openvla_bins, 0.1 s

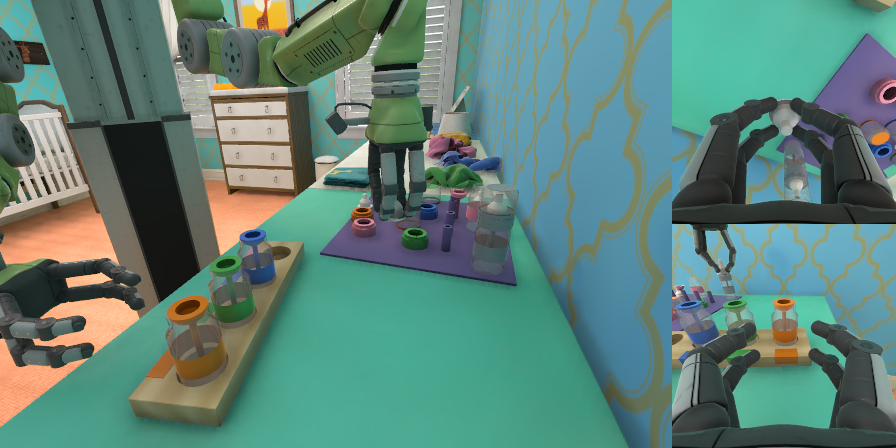R -263 100 363, 98 15 -9, -15 41 -90, 61, tips 18 -38 147, 18 38 147, -18 38 147, -18 -38 147. L 84 -26 464, 6 91 40, -13 -39 91, 13, tips 19 14 146, 18 -15 147, -18 -14 147, -18 16 148. Base. Camera 322, -5 -91 -40

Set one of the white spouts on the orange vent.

128 128 128 128 128 128 123 128 128 128 128 128 128 128 128 128 128 128 128 112 133 119 127 138 133 0 128 128 128 128 128 128 128 128 128 128 128 128 128 128 128
